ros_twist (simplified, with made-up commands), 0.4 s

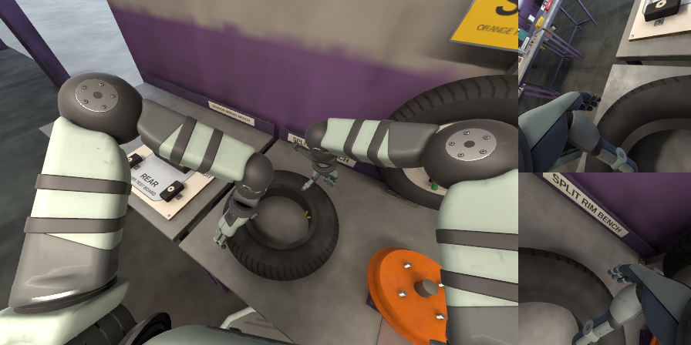R 544 -110 116, -20 23 -95, 62 -72 -31, 81, tips 13 -20 98, 18 99 99, 3 100 99, -11 102 95. L 357 107 118, 19 -22 -96, 61 -74 29, 81, tips 13 20 98, 18 -100 98, 3 -100 99, -10 -99 96. Base. Camera 133 12 638, 64 11 -76, 16 -99 0

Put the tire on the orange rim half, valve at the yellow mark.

right_twist: {linear: {x: 0.004, y: -0.005, z: -0.118}, angular: {x: -0.15, y: -0.13, z: 0.00}}
right_gripper: {position: 0.081}
right_thumb: {thumb_x: 0.000, thumb_y: -0.004, thumb_z: -0.003}
right_index: {index_x: 0.000, index_y: 0.000, index_z: -0.002}
right_middle: {middle_x: 0.000, middle_y: -0.002, middle_z: 0.001}
right_ring: {ring_x: 0.000, ring_y: -0.003, ring_z: 0.002}
left_twist: {linear: {x: -0.002, y: 0.004, z: -0.114}, angular: {x: 0.15, y: 0.13, z: 0.00}}
left_gripper: {position: 0.081}
left_thumb: {thumb_x: 0.000, thumb_y: 0.004, thumb_z: -0.004}
left_index: {index_x: 0.000, index_y: 0.006, index_z: 0.003}
left_middle: {middle_x: 0.000, middle_y: 0.005, middle_z: 0.003}
left_ring: {ring_x: 0.000, ring_y: 0.003, ring_z: 0.003}
cmd_vel: {linear: {x: 0.000, y: 0.000}, angular: {z: 0.000}}
